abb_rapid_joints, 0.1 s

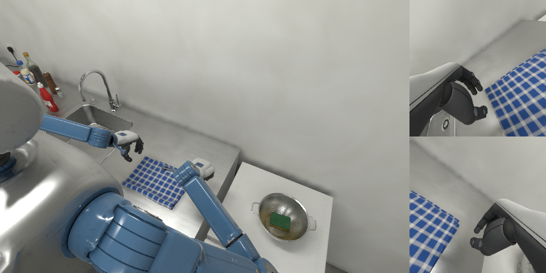R joints 20 41 -53 128 7 -83 63, 563 -144 160, 3 1 -100, 100 0 3, 4, tips 21 49 176, 22 85 178, 9 62 106, -14 58 94, -30 55 85. L joints 49 62 -86 132 14 -72 84, 540 232 174, 2 0 -100, -100 0 -2, 45, tips 22 -34 176, 34 -99 178, 9 -100 178, -14 -57 94, -30 -55 85. Torso joints 636. Camera -10 -437 1149, 63 29 -72, 45 -89 3
T_ROB_R: MoveAbsJ [19.8,41.2,-53.0,127.6,6.5,-83.1,62.5], vmax, fine, tool0;
T_ROB_R: g_MoveTo 3.5;
T_ROB_R: Set_thumb [21.3,48.5,176.3];
T_ROB_R: Set_index [22.4,84.8,178.1];
T_ROB_R: Set_middle [8.9,62.0,105.6];
T_ROB_R: Set_ring [-14.0,57.6,93.6];
T_ROB_R: Set_little [-30.3,55.4,84.5];
T_ROB_L: MoveAbsJ [48.5,61.7,-86.5,132.5,13.9,-71.6,84.0], vmax, fine, tool0;
T_ROB_L: g_MoveTo 44.5;
T_ROB_L: Set_thumb [21.6,-33.6,176.4];
T_ROB_L: Set_index [34.1,-99.3,177.6];
T_ROB_L: Set_middle [9.2,-99.6,177.7];
T_ROB_L: Set_ring [-14.0,-56.8,93.8];
T_ROB_L: Set_little [-30.4,-55.2,84.6];
Set_torso [636.3];

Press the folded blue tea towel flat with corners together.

T_ROB_R: MoveAbsJ [19.7,41.1,-53.1,127.5,6.4,-83.0,62.6], vmax, fine, tool0;
T_ROB_R: g_MoveTo 3.8;
T_ROB_R: Set_thumb [21.4,48.7,176.5];
T_ROB_R: Set_index [22.0,84.5,178.1];
T_ROB_R: Set_middle [8.8,62.0,105.3];
T_ROB_R: Set_ring [-14.0,57.6,92.9];
T_ROB_R: Set_little [-30.3,55.9,84.0];
T_ROB_L: g_MoveTo 44.4;
T_ROB_L: Set_thumb [21.4,-32.9,176.5];
T_ROB_L: Set_index [33.8,-99.8,177.6];
T_ROB_L: Set_middle [9.3,-100.5,177.6];
T_ROB_L: Set_ring [-14.0,-56.8,93.9];
T_ROB_L: Set_little [-29.9,-55.3,84.0];
